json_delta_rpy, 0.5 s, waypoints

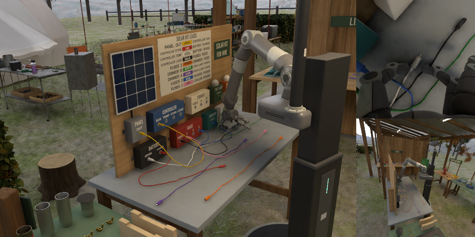R 641 -122 12, 29 -32 -90, -58 -81 9, 28, tips 0 -27 158, 30 124 157, 0 24 160, -30 125 157. Base. Camera -923 1365 851, 78 -53 -33, -57 -82 -4

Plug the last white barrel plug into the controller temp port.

{"arm": {"position": {"x": -1.2, "y": -0.2, "z": -6.2}, "rotation": {"roll": -0.5, "pitch": 0.4, "yaw": -0.4}, "grip": 0.11, "thumb": {"thumb_x": 0.0, "thumb_y": 4.9, "thumb_z": 0.0}, "index": {"index_x": 0.0, "index_y": -0.4, "index_z": 0.3}, "middle": {"middle_x": 0.0, "middle_y": -5.0, "middle_z": 0.0}, "ring": {"ring_x": 0.0, "ring_y": 0.8, "ring_z": -0.3}}, "base": {"forward": 0.1, "left": 0.0, "turn_left": 0.0}}
